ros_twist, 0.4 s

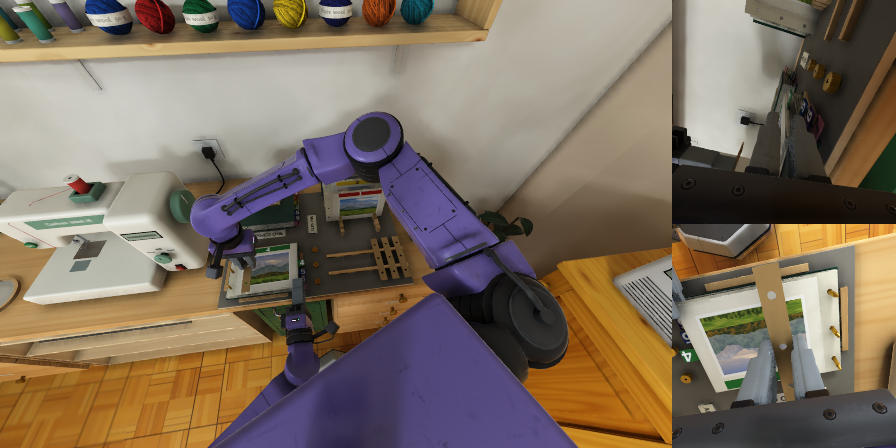R 477 27 864, -1 0 -100, 41 91 0, 20. L 373 -71 805, 91 -41 0, -3 -9 -100, 14. Base. Head -31 54. Camera 113 -38 1424, 50 -31 -81, -52 -85 0

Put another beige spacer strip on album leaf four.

right_twist: {linear: {x: 0.000, y: 0.000, z: 0.000}, angular: {x: 0.00, y: 0.00, z: 0.00}}
right_gripper: {position: 0.012}
left_twist: {linear: {x: -0.089, y: -0.001, z: 0.010}, angular: {x: 0.00, y: 0.00, z: 0.00}}
left_gripper: {position: 0.014}
cmd_vel: {linear: {x: 0.000, y: 0.000}, angular: {z: 0.000}}
head: {pan: 0.00, tilt: 0.00}
